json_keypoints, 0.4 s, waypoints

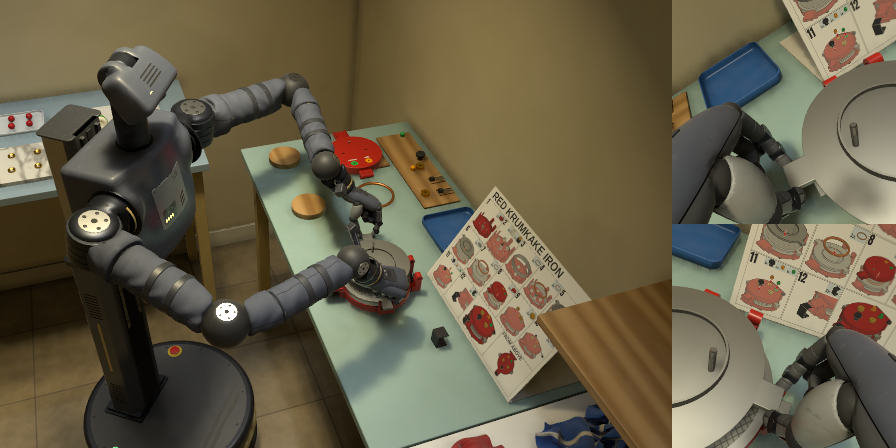R 636 59 78, -12 24 -96, 89 45 0, 9, tips 15 30 124, 16 64 125, 6 45 63, -10 43 56, -22 42 51. L 535 251 79, 12 -23 -97, -89 -46 0, 10, tips 15 -29 124, 15 -63 125, 7 -45 63, -10 -42 56, -22 -42 51. Base. Camera 809 -1081 1295, -20 73 -66, 96 29 4
{"right": {"points": [649.9, 30.5, 194.3, 623.0, 52.2, 78.4, 649.3, 65.5, 78.5], "thumb": [15.4, 29.9, 124.1], "index": [15.6, 63.8, 125.4], "middle": [6.2, 44.8, 62.6], "ring": [-10.0, 43.3, 55.8], "little": [-21.6, 41.6, 51.3]}, "left": {"points": [521.1, 278.9, 194.4, 521.8, 244.1, 78.6, 548.6, 258.0, 78.5], "thumb": [15.2, -29.1, 124.1], "index": [15.3, -63.0, 125.0], "middle": [6.8, -45.4, 62.7], "ring": [-9.9, -42.1, 56.1], "little": [-21.9, -41.6, 50.7]}, "base": [0.0, 0.0, 0.000]}

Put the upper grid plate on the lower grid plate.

{"right": {"points": [661.8, 19.6, 186.7, 637.6, 42.1, 70.9, 654.8, 52.2, 71.0], "thumb": [22.0, 68.9, 105.0], "index": [23.3, 23.9, 103.6], "middle": [6.1, 44.3, 63.2], "ring": [-10.3, 42.8, 55.9], "little": [-21.0, 41.1, 51.6]}, "left": {"points": [517.7, 259.9, 187.1, 524.8, 227.8, 71.3, 542.0, 237.9, 71.2], "thumb": [20.4, -69.1, 105.0], "index": [23.0, -25.9, 104.4], "middle": [6.8, -45.4, 62.6], "ring": [-10.4, -41.7, 56.9], "little": [-21.3, -41.6, 51.4]}}
